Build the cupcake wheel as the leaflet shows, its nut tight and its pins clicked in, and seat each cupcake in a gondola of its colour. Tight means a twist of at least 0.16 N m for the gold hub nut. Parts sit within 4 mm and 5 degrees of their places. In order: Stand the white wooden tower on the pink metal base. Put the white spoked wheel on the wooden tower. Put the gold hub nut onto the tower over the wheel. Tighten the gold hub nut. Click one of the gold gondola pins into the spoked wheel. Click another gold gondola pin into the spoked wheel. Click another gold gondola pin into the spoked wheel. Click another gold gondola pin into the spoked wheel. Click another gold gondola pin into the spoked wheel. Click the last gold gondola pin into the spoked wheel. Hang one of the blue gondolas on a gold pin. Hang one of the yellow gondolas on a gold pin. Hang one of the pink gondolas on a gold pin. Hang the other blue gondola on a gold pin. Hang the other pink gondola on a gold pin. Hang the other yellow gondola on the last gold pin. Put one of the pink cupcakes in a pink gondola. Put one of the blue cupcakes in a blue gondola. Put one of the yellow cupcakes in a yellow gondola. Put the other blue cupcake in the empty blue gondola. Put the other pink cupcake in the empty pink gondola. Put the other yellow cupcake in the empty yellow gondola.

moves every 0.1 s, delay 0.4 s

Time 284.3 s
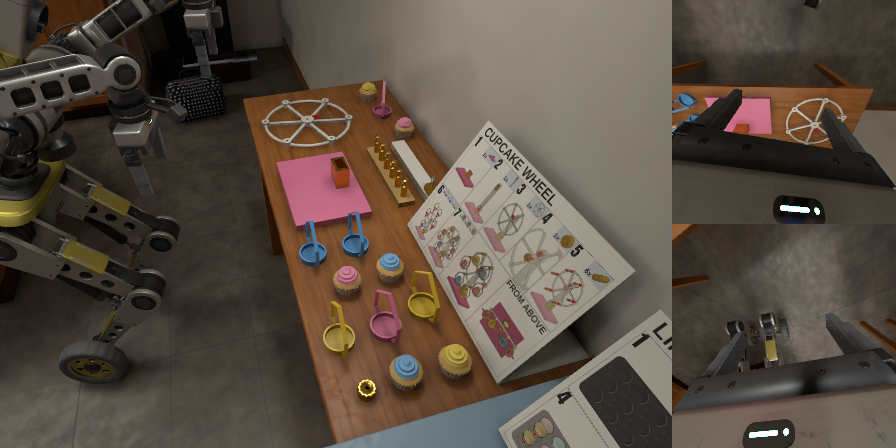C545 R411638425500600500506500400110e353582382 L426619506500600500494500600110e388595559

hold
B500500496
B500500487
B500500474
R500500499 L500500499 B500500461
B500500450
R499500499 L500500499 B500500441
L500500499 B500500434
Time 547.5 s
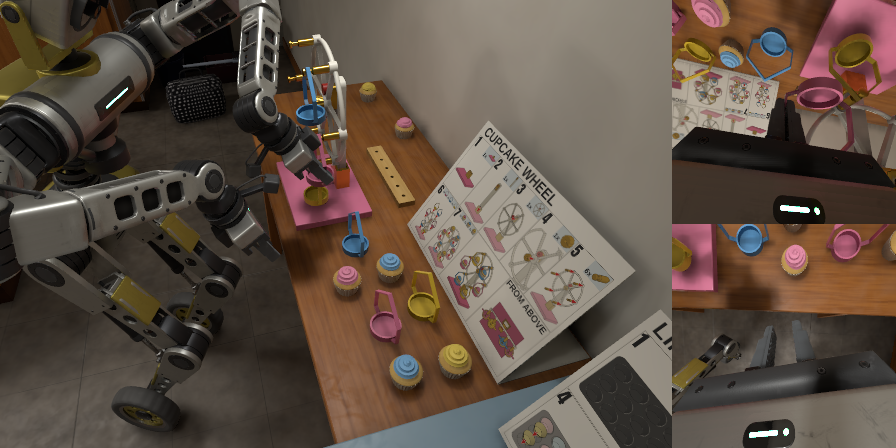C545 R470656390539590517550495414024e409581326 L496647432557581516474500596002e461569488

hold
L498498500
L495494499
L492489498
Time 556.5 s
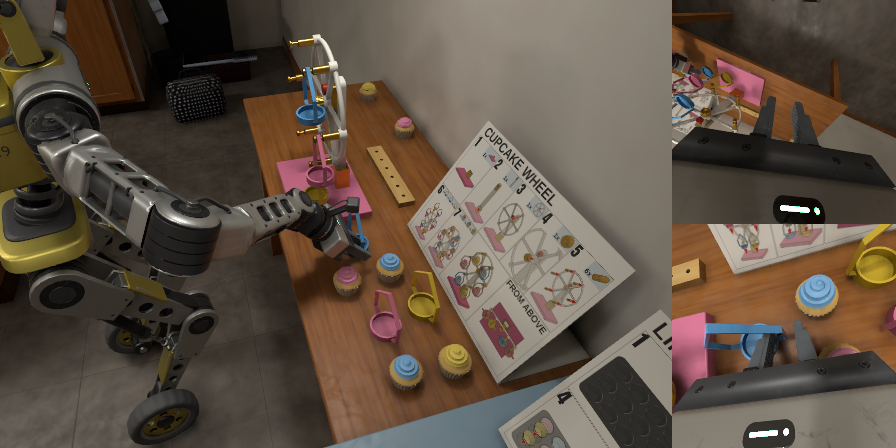C545 R516684417565574519527500404027e450606352 L399602525530594484468526591024e324579565

hold
hold
hold
hold
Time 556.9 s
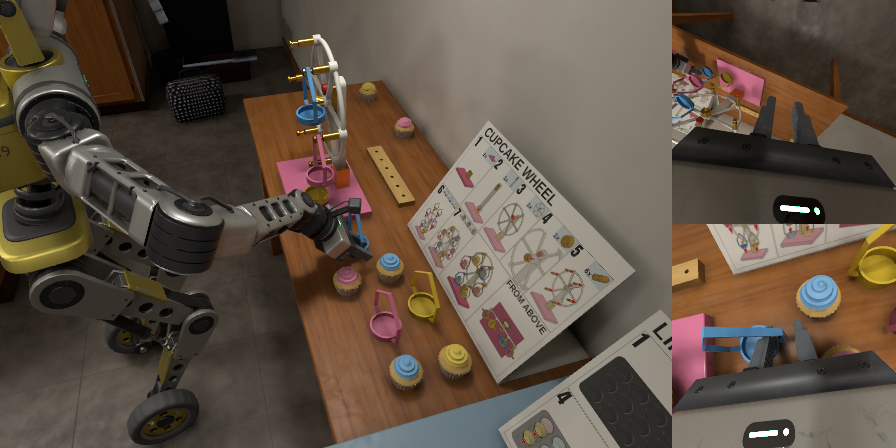C545 R517684417565574519527500404002e450606352 L399602525530594484468526591024e324579565

R500492500
R500483500
R500478500
R501478501
R507485503502499500500
R512494507505498500500
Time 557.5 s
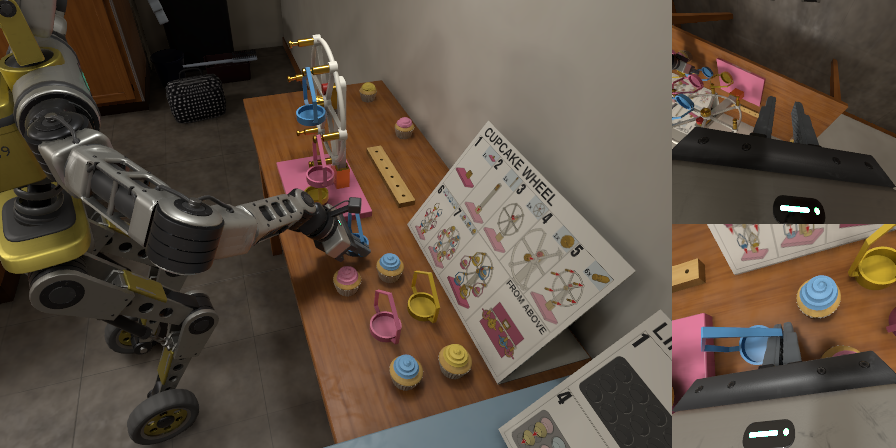C545 R517681416565574518527500404002e449605351 L399602525530594484468526591024e324579565

R513502510507497500500
R510506510507497500500
R498505506506497501500
R484503502504498502500
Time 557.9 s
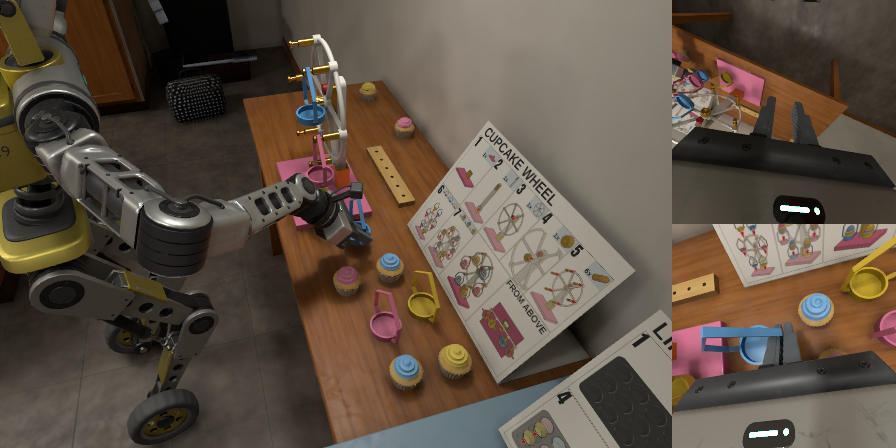C545 R519674418565573521528502404002e449604350 L399602525530594484468526591024e324579565

R470502497503500503500
R460500494501500504500
R453498494500500504500
R449498496500501504500
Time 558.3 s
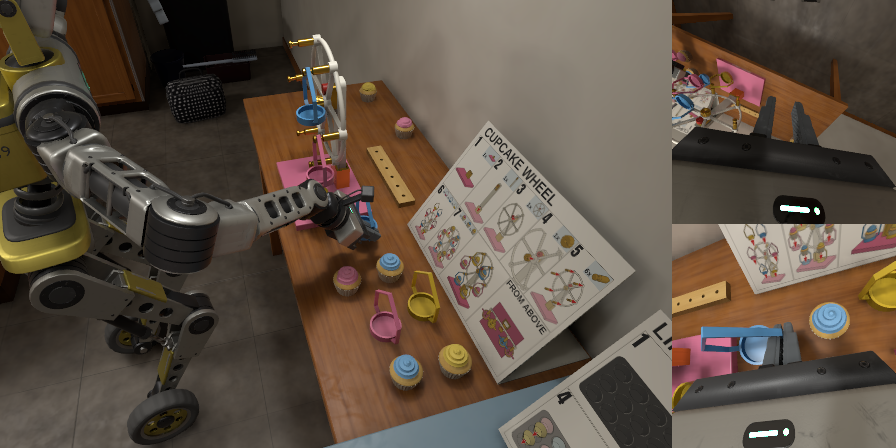C545 R519676421562572531532512406002e448605350 L399602525530594484468526591024e324579565

R448497503499502504500
R450496513498501503500
R457496526497501502500
R465495537497501500500e536497531
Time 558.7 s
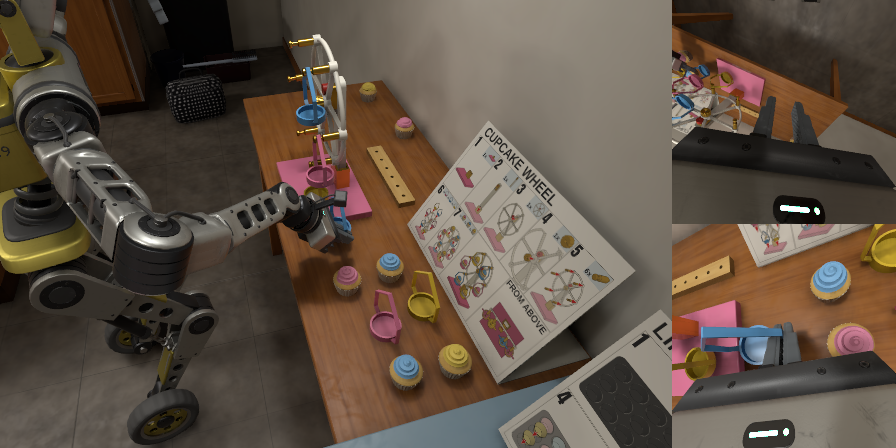C545 R498676418559575531531515406002e439606341 L399602525530594484468526591024e324579565

R473495544497501499500
R480495547497501498500
R485496550497500497500
R489495551497500496500
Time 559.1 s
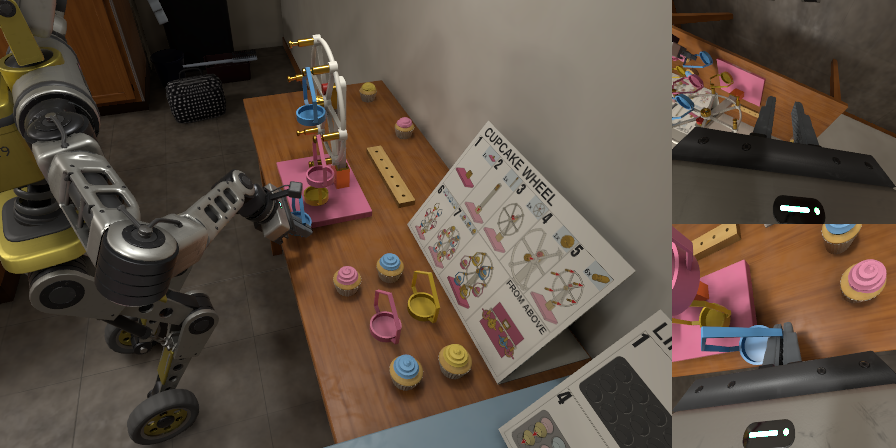C545 R479674429557577527528512405002e445606346 L399602525530594484468526591024e324578565

R492495551497500497500
R495496550497500497500
R498496546498500497500
R501497540498500497500e504499545
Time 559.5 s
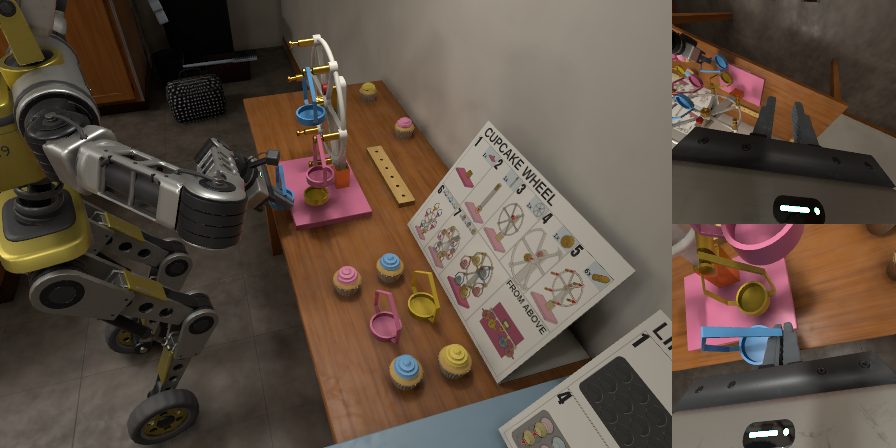C545 R473672448561576523528507404002e463606374 L399602525530594484468526591024e324578565

R506499530e501497531
R510499521
R510500512500499499500
R507500506
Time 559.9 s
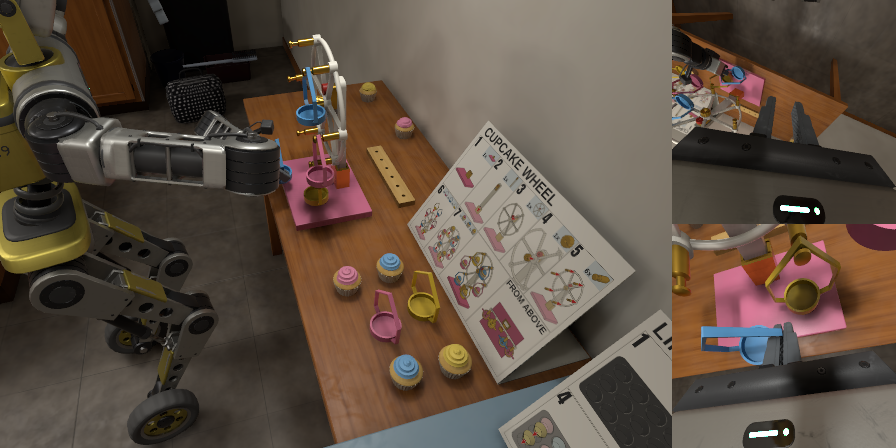C545 R471670469564574520527502404002e467607399 L399602525530594484468526591024e324578565

R503500502500500500500
R501500501
R501500500
hold
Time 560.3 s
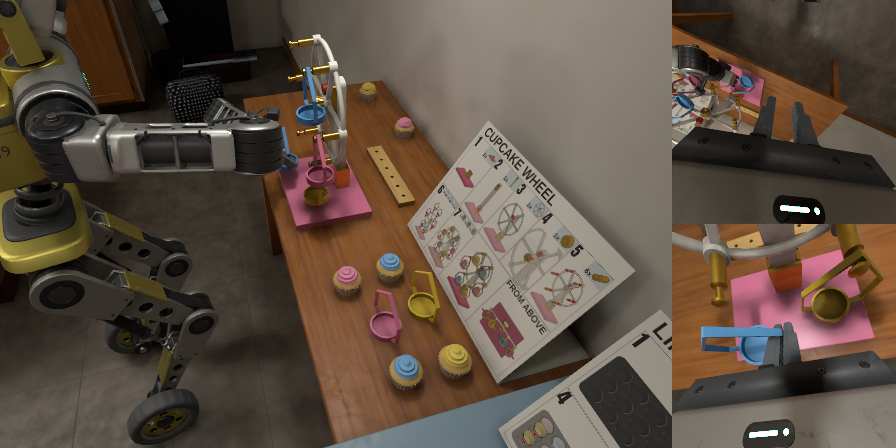C545 R475670477566573519528500404002e467607404 L399602525530594484468526591024e324579565

hold
R506500501
R513501503
R518501504
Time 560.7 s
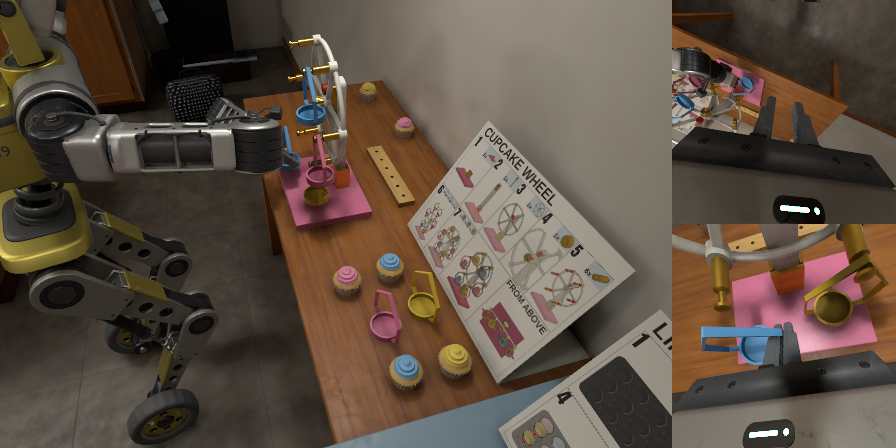C545 R475670477565573519528500404002e467607404 L399602525530594484468526591024e324579565

R519500505
R516501504
R511504503
R505507501499500500500
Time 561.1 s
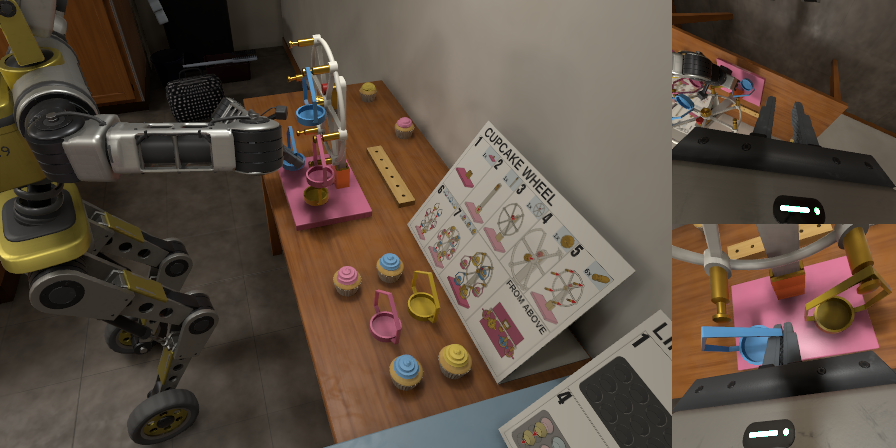C545 R480670479565573519528500404002e467607404 L399602525530594484468526591024e324579565

R501508500
R499507500
R500505500
R500503500
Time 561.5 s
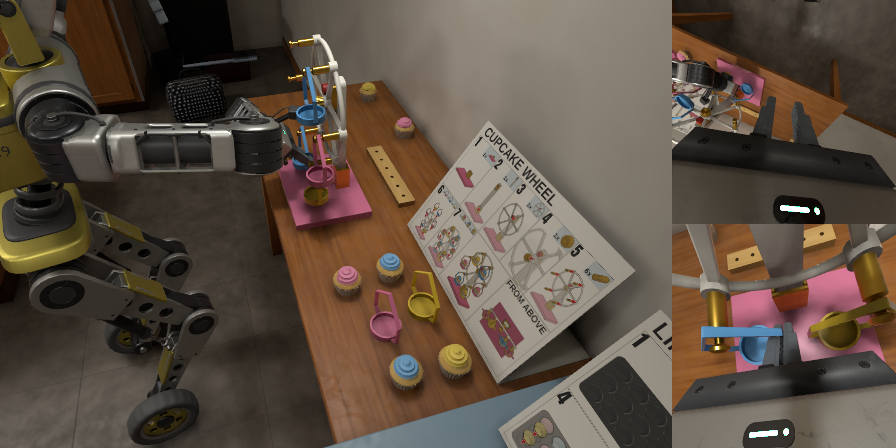C545 R485672480565573518528500404002e467607404 L399602525530594484468526591024e324579565

hold
hold
hold
R500500500500500500522
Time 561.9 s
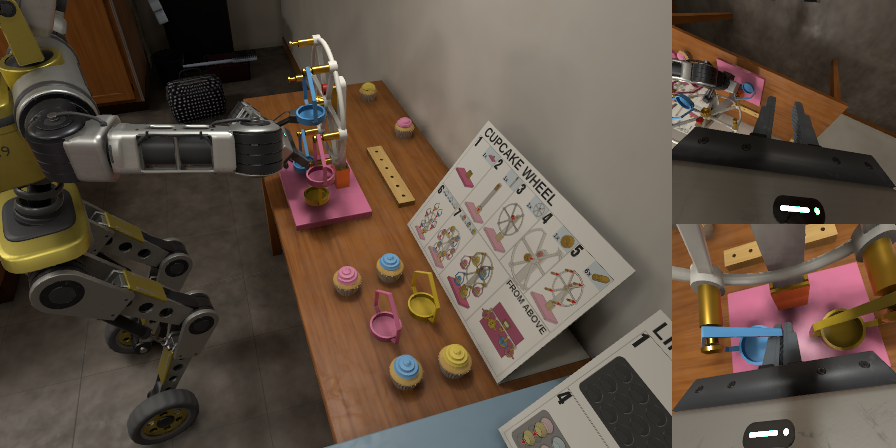C545 R485674480565573518528499404002e467608404 L399602525530594484468526591024e324579565

hold
hold
hold
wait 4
R499498499
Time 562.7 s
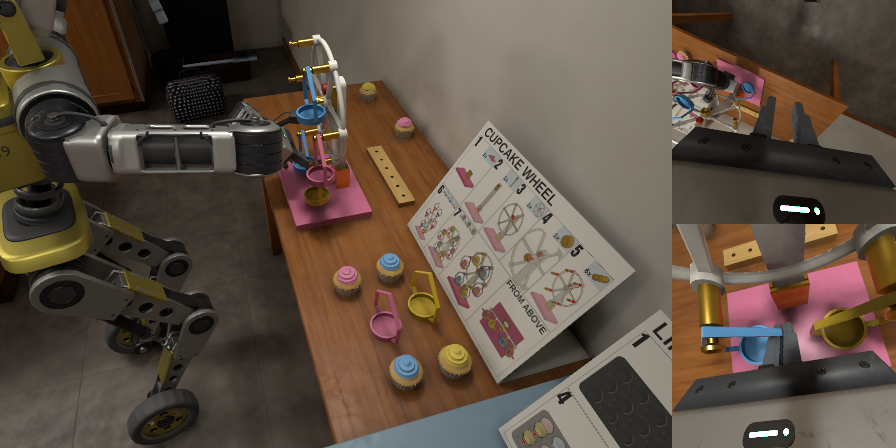C545 R485674480565573518528499404024e467608405 L399602525530594484468526591024e324579565

R496495499
R492490498
R487487496
R487486494
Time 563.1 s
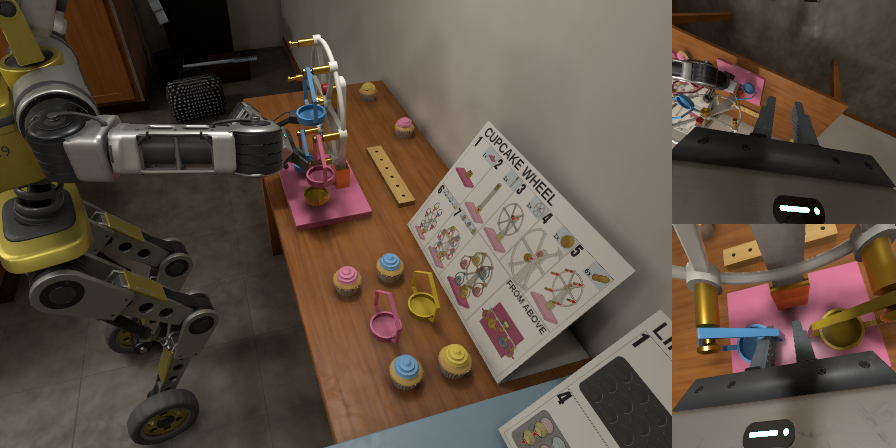C545 R485674480565573518528499404024e467608404 L399602525530594484468526591024e324579565

R490487492
R494491485501499501503
R498495474503498502500
R503499463504497503500
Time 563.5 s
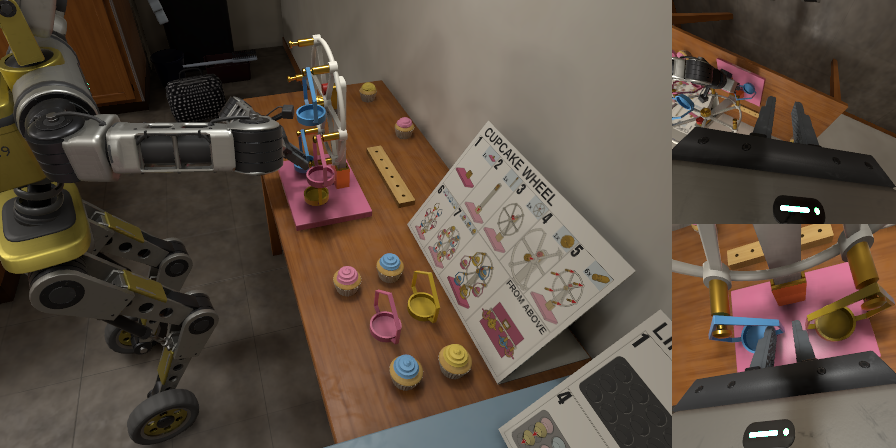C545 R480669478565573518528499404024e467606403 L399602525530594484468526591024e324579565

R507501455504496504500
R509503451504495504500
R511504450503496503500
R514505450502497503500
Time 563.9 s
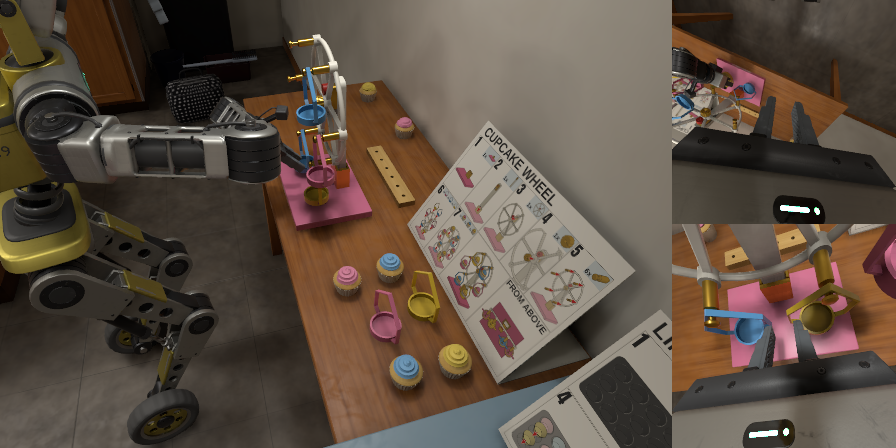C545 R479666467563574523530504405027e466604389 L399602525530594484468526591024e324579565

R516505451501497502500
R518506451500498502500
R520506451
R521506451499500500500
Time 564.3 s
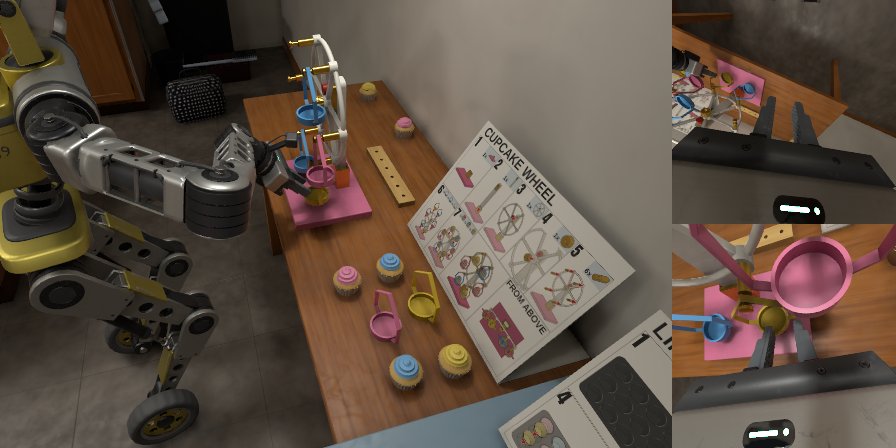C545 R484668445557576531536510407027e455604359 L399602525530594484468526591024e324579565

R521506451497500499500
R521504451497500499500
R521502450498501498500
R520500450498501497500
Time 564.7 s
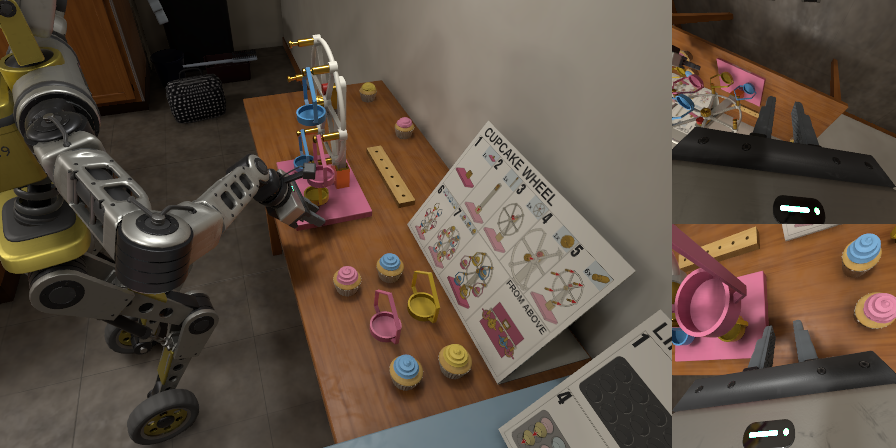C545 R493670423555577532538511408027e439605341 L399602525530594484468526591024e324579565

R518498450497500497500e473504488
R517497454497500496500
R516498460498501496500
R515502468498501497500
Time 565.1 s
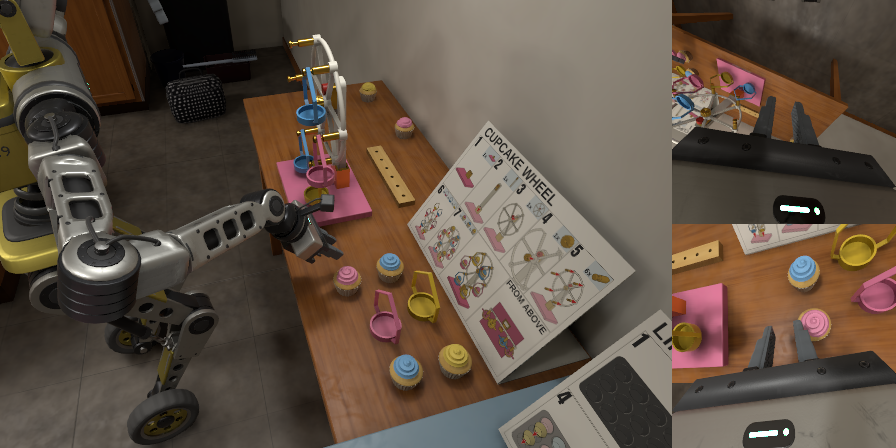C545 R503671398558576528537505407027e426606333 L399602525530594484468526591024e324579565

R515505478499500497500
R513507487
R509506495
R504504500
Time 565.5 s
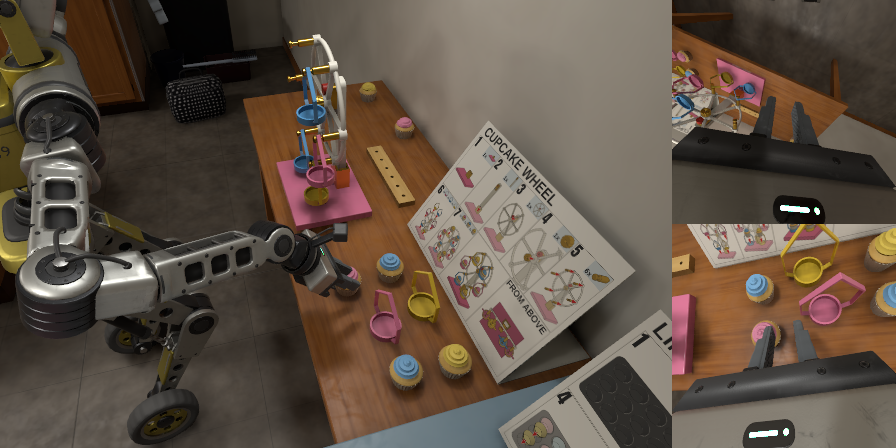C545 R510671382562574525537501407027e419607330 L399602525530594484468526591024e324579565

R501502500
R501501500
hold
hold
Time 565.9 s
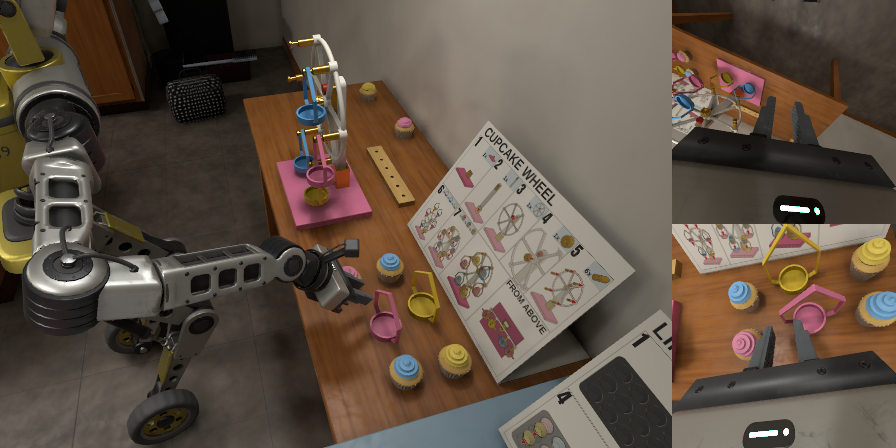C545 R513673380563573526537500407027e421606331 L399602525530594484468526591024e324579565

hold
R504505503500501499500
R508511506500502499500
R512516507
R515518506499501500500
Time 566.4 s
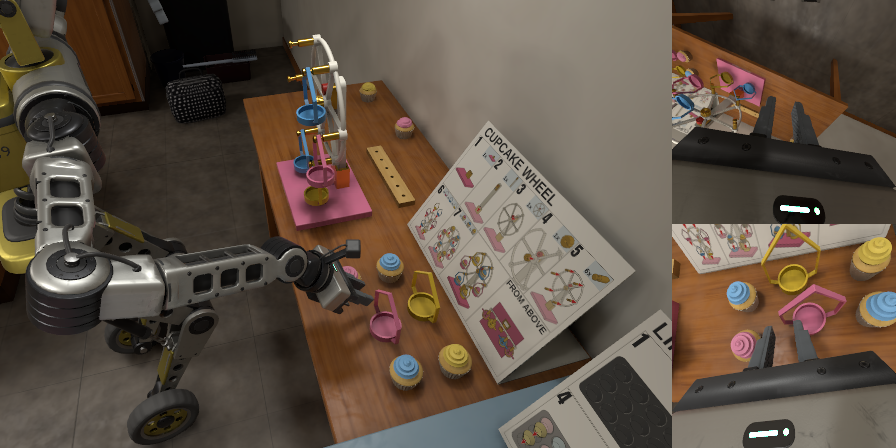C545 R514674380563573525537500407027e422606331 L399602525530594484468526591024e324579565

R514515506499501500500
R511512505500501500500
R507509502
R504505501
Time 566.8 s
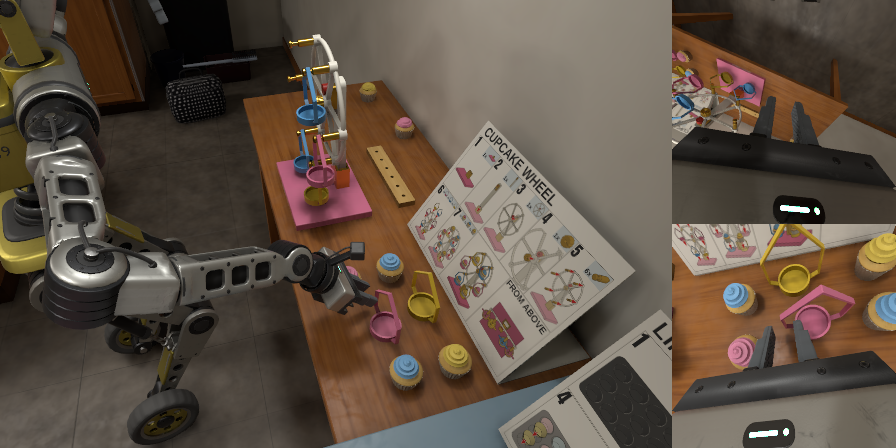C545 R518679382564573524535500406027e430606335 L399602525530594484468526591024e324579565

R502502501
hold
hold
R500500500500500500473
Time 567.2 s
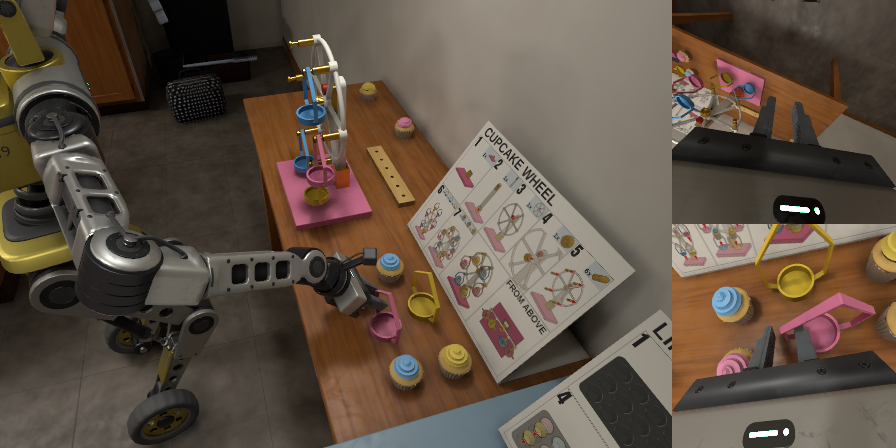C545 R522684384564573523534500406027e435607338 L399602525530594484468526591024e324579565

hold
hold
hold
hold
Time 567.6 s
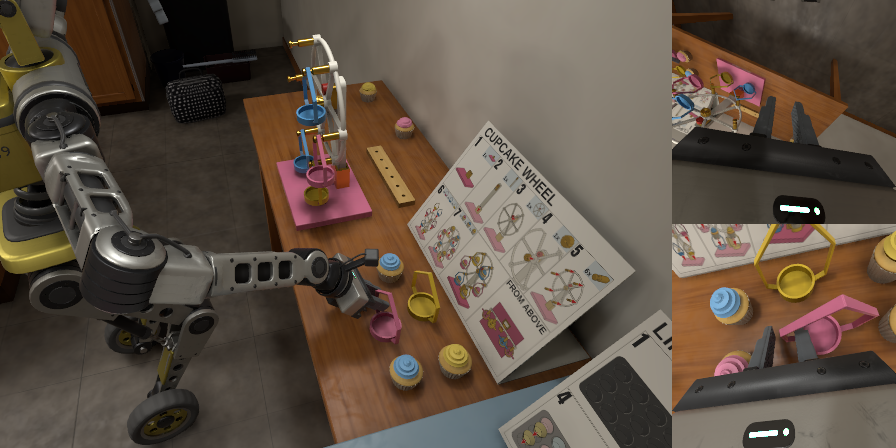C545 R522684384564573523534499406026e435607338 L399602525530594484468526591024e324579565

hold
R500492500
R500483500
R500478500
R499478501
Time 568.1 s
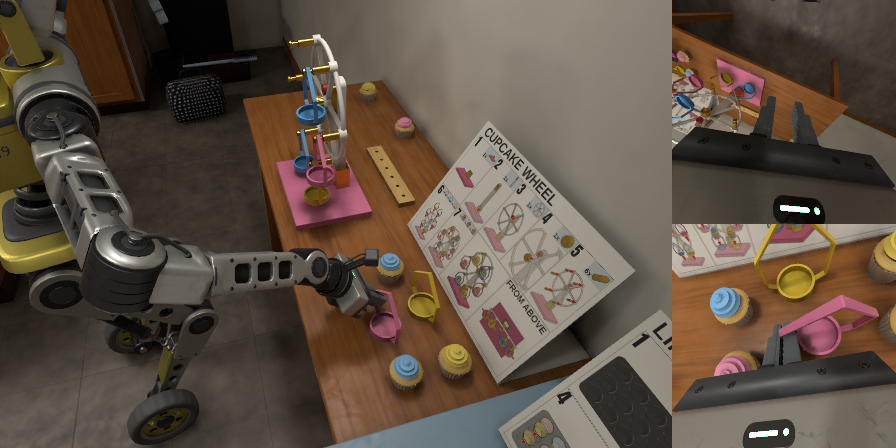C545 R522684384564573523535500406002e435607338 L399602525530594484468526591024e324579565

R494478505501500499500
R489476511502500497500
R481473518503501496500
R474471524504501495500e480505491
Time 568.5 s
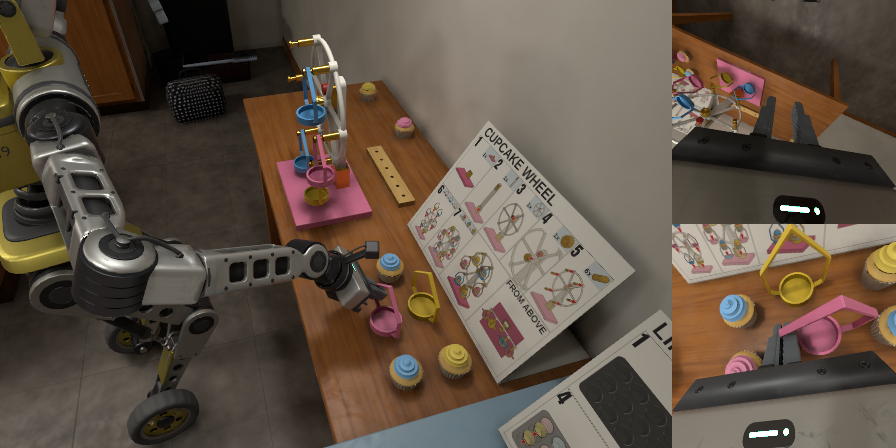C545 R522677384564573523534500406002e431606336 L399602525530594484468526591024e324579565

R471470529504501496500e484506494
R471471532503501497500e492503497
R472474536501501499500e503499501
R472477538500501502500e513499506
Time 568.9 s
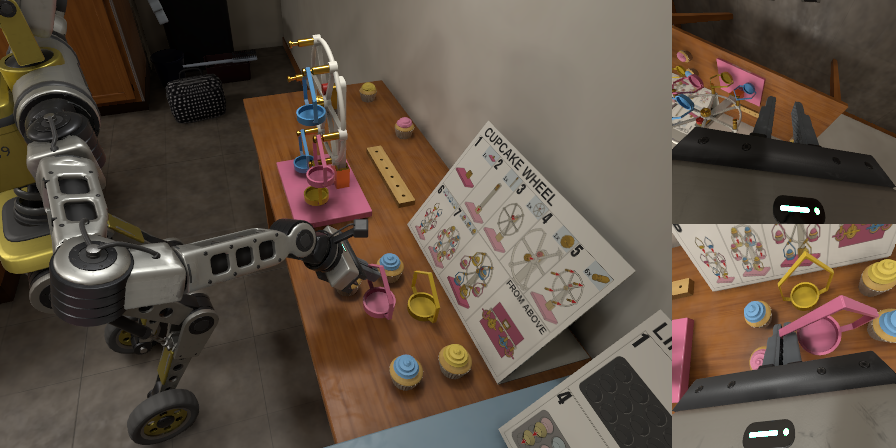C545 R516666390568569525534501406002e424607332 L399602525530594484468526591024e324579565

R472478540499501504500
R473480540498502505500
R474481541497502506500
R474482542497502507500
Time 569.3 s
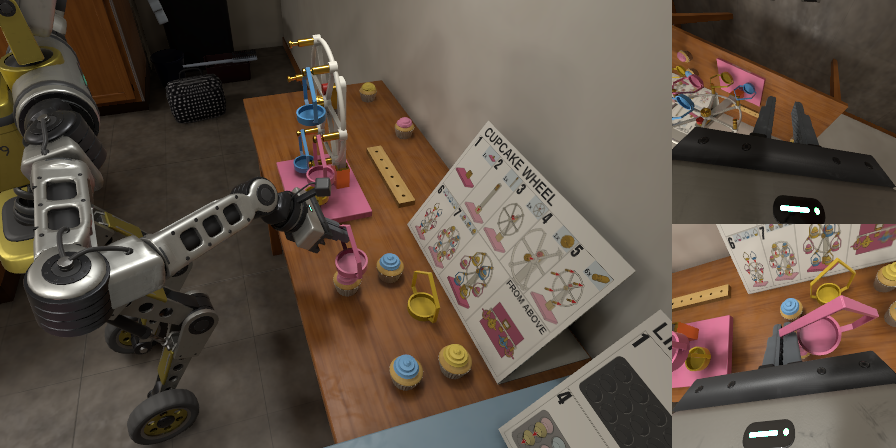C545 R501652407570567526532503405002e424607332 L399602525530594484468526591024e324579565

R474483543497502508500
R474483543496501508500e541472546
R475484543496501507500e536469551
R476486544497502506500e530471554
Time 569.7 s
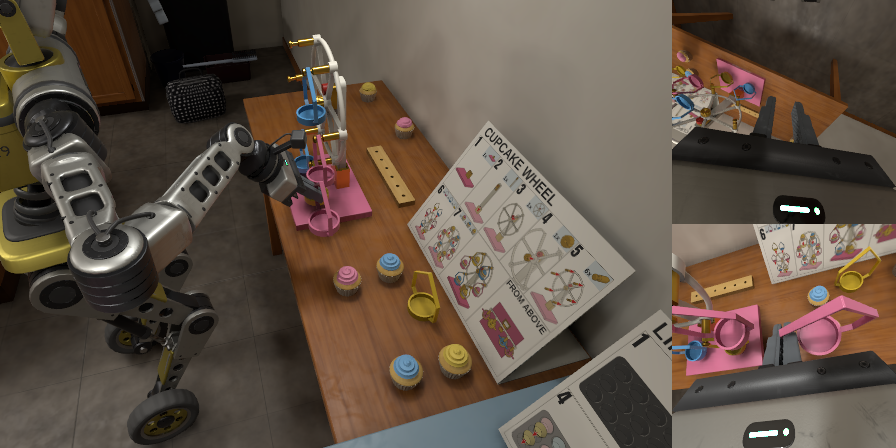C545 R489643425565573521528503404002e441601343 L399602525530594484468526591024e324578565

R477489546498502505500
R478490547498501504500
R478493548498500503500
R479496549
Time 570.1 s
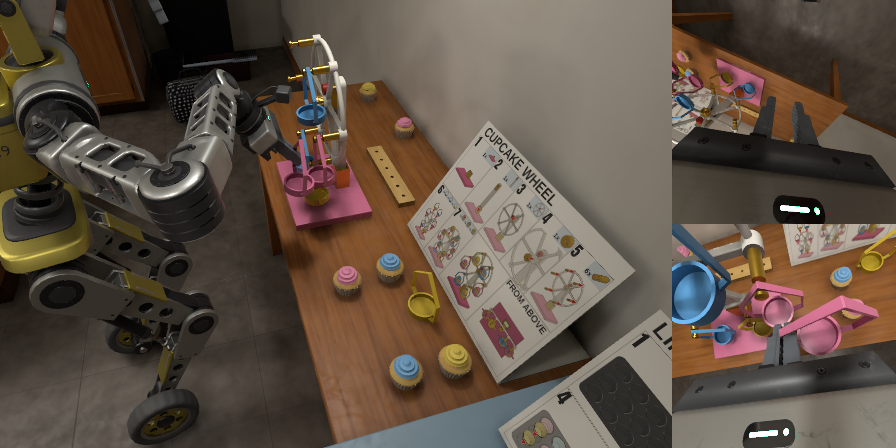C545 R478636445557581515525500403002e457589365 L399602525530594484468526591024e324578565

R482499550
R484502550501499498500
R485506551502499496500e495496555
R487508551502499494500
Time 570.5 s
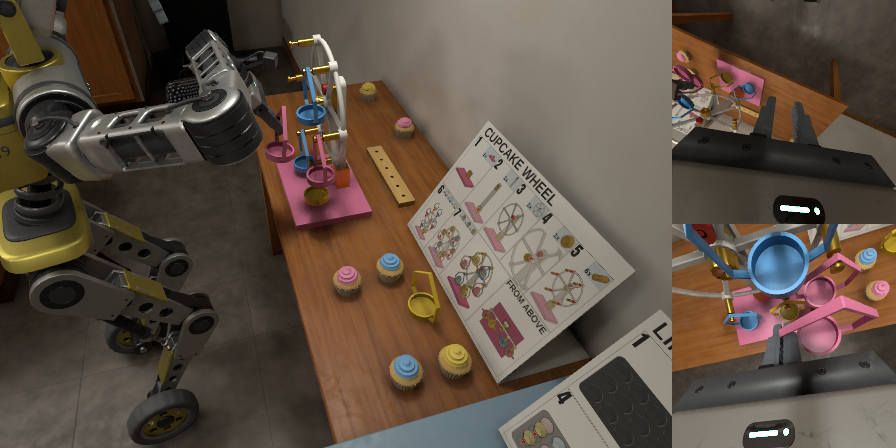C545 R468633466553584512524498403002e463581392 L399602525530594484468526591024e324579565

R491510551502498494500
R494512549503498494500
R498511544503498494500
R502509539502498494500
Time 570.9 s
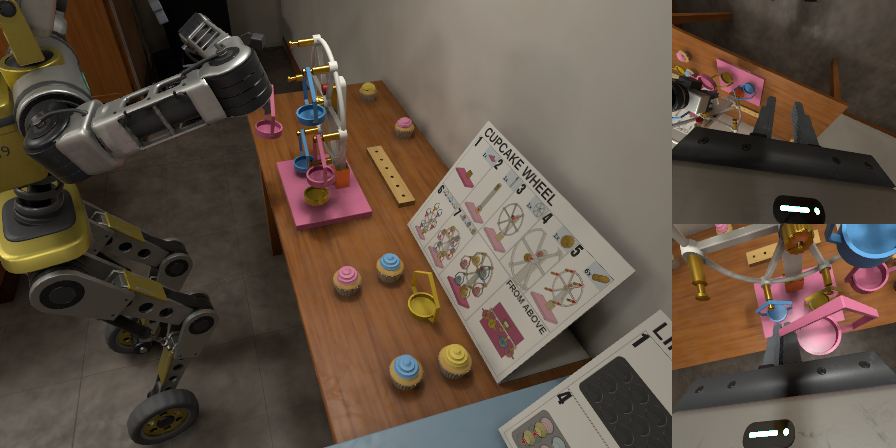C545 R462635486556581513525499403002e461580417 L399602525530594484468526591024e324578565

R508507530502498496500
R512506521502499497500
R511503511
R508501505
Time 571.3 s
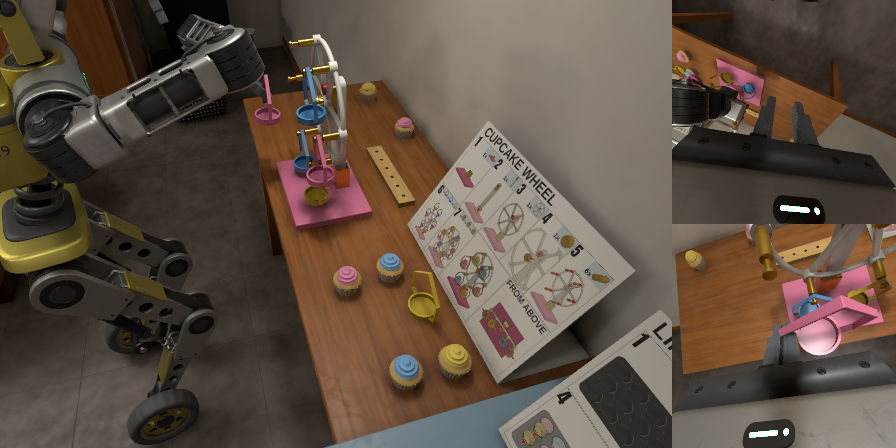C545 R459640508564575517527499404002e455584435 L399602525530594484468526591024e324578565

hold
R502500500
R501500500
hold
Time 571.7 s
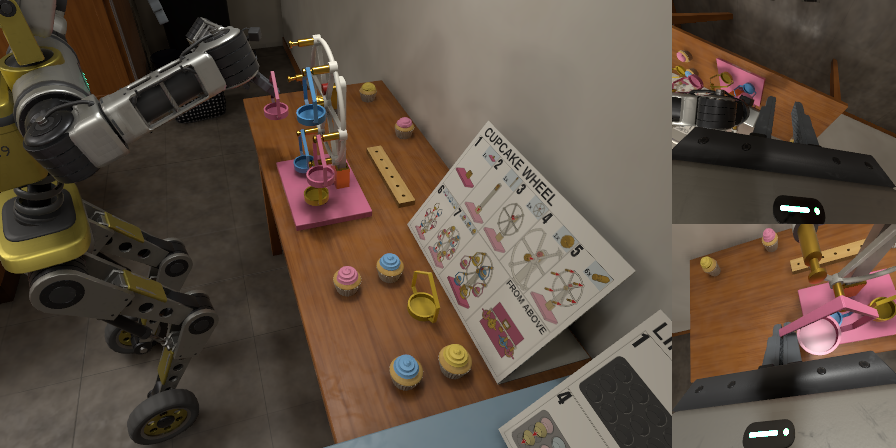C545 R463642514566573519527500404002e454586439 L399602525530594484468526591024e324578565

hold
R506500502
R513500504
R518500505
R519500505500500499500
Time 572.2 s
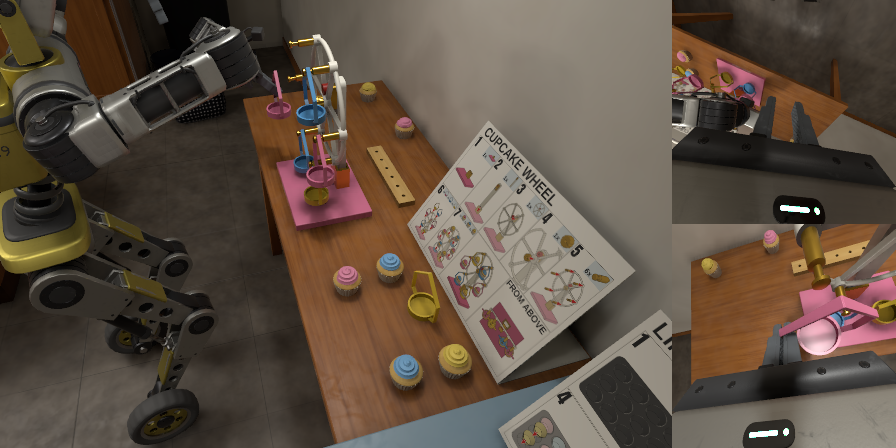C545 R464642515566573519527500404002e454586439 L399602525530594484468526591024e324578565

R516502504
R511504504
R505506502
R501507501
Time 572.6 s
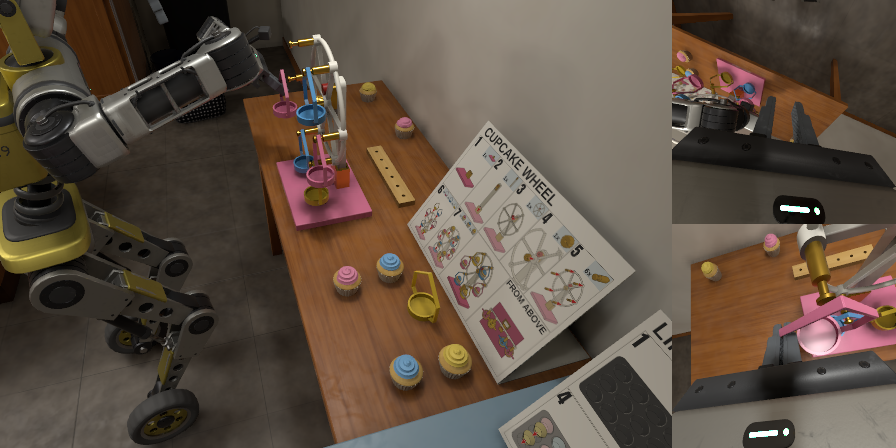C545 R471642517566573519527500404002e454587438 L399602525530594484468526591024e324579565

R500507500
R500505500
R500503500
hold
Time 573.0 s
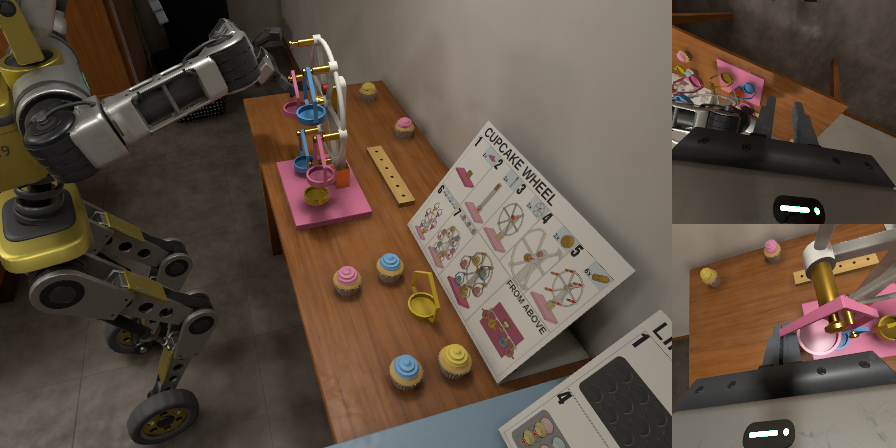C545 R474644518566573519527500404002e454589439 L399602525530594484468526591024e324579565

hold
R500500499500500500522
hold
R500499500
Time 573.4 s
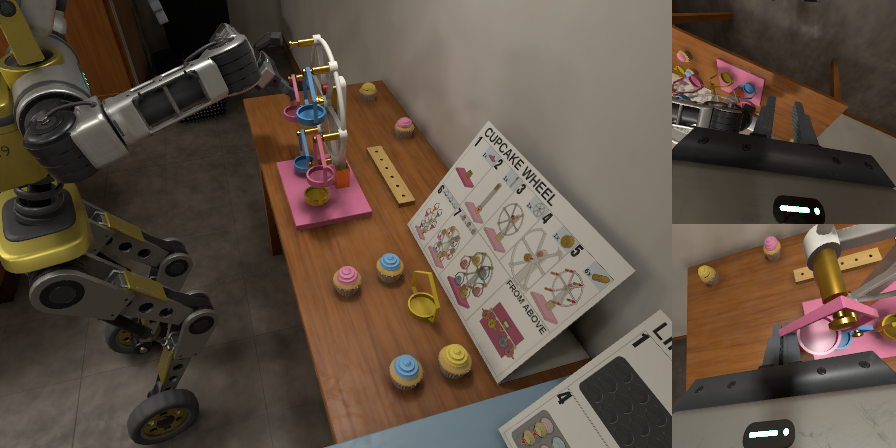C545 R474646518566573519527500404002e454589439 L399602525530594484468526591024e324578565

hold
R499499500
R497497499
R493493498
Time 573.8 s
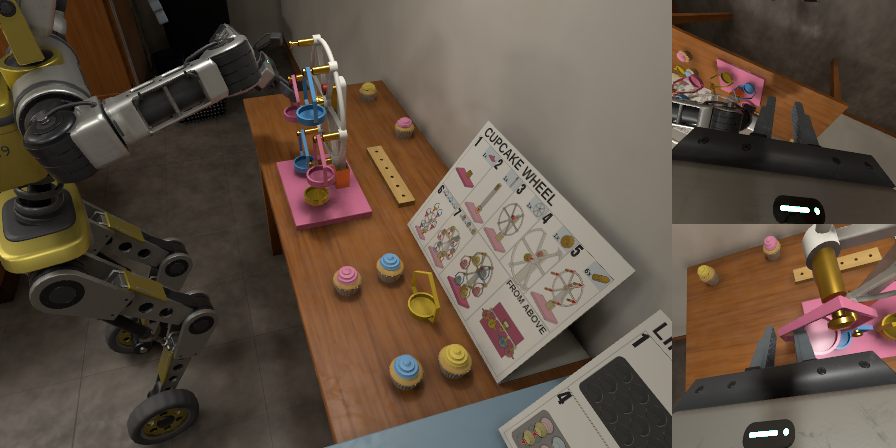C545 R474646518566573519527500404024e455589439 L399602525530594484468526591024e324578565

R489488497
R487486496
R489487493500501501500
R492491489501502502503
